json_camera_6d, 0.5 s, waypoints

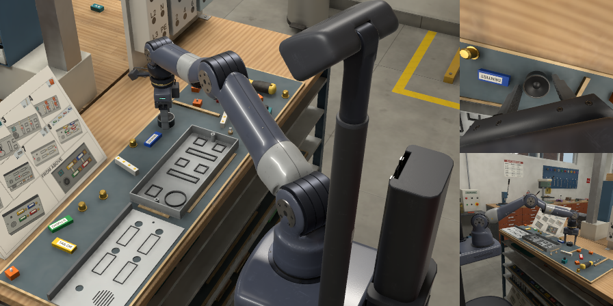R -186 -103 2091, 1 77 63, -5 -63 77, 65. Base. Camera 1293, -2 -77 -64
{"arm": {"position": [-0.186, -0.103, 2.091], "rotation": [-0.999, 0.038, -0.027, -0.045, -0.632, 0.774], "gripper": 0.065}, "base": [0.000, 0.000, 0.000]}

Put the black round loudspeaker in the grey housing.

{"arm": {"position": [-0.186, -0.103, 2.090], "rotation": [-0.999, 0.044, -0.022, -0.045, -0.641, 0.766], "gripper": 0.025}, "base": [0.000, 0.000, 0.000]}
